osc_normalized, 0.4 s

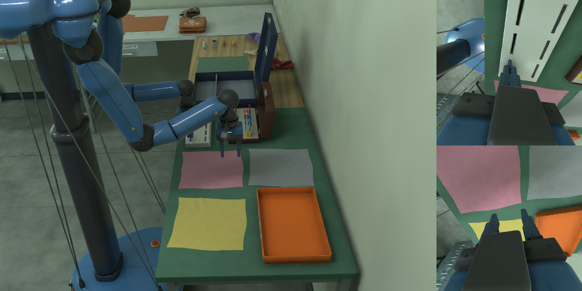R 488 -79 142, 0 0 -100, 100 1 0, 50. L 311 203 51, 0 0 -100, 100 0 0, 4. Base. Camera 505 -1400 1070, -4 83 -56, 100 1 -5

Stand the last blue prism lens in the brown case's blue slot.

[0.000, 0.000, 0.000, 0.000, 0.000, 0.000, -0.06, 0.000, 0.001, 0.087, 0.000, 0.000, 0.000, 0.90, 0.000, 0.000, 0.000]
